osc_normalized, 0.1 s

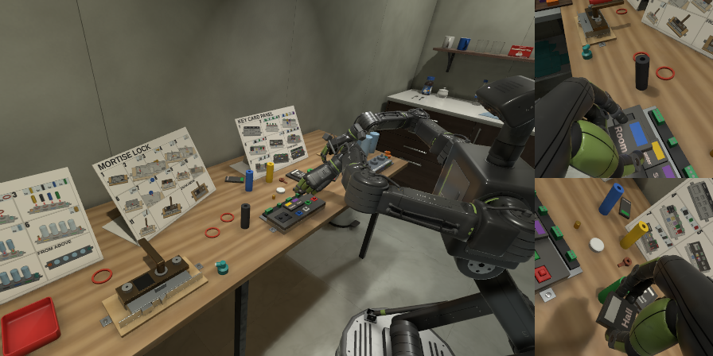R 453 -306 161, -1 1 -100, 100 0 -1, 36, tips 15 23 124, 23 73 125, 6 73 125, -10 43 56, -22 42 51. L 545 -72 148, 45 -27 -85, -50 -86 1, 23, tips 16 -20 124, 15 -72 125, 6 -45 62, -10 -43 56, -22 -42 51. Base. Camera 447 842 703, 21 -84 -50, -96 -28 7

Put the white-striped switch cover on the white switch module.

[0.000, 0.000, 0.000, 0.000, 0.000, 0.000, 0.56, 0.000, 0.000, 0.000, 0.000, 0.000, 0.000, 0.000, 0.000, 0.000, 0.000, 0.000, 0.000, 0.000, 0.000, 0.000, 0.000, 0.000, 0.000, 0.000, 0.000, 0.000, 0.84, 0.000, 0.000, 0.000, 0.000, 0.000, 0.000, 0.000, 0.000, 0.000, 0.000, 0.000, 0.000, 0.000, 0.000, 0.000, -0.018, -0.048, 0.015]
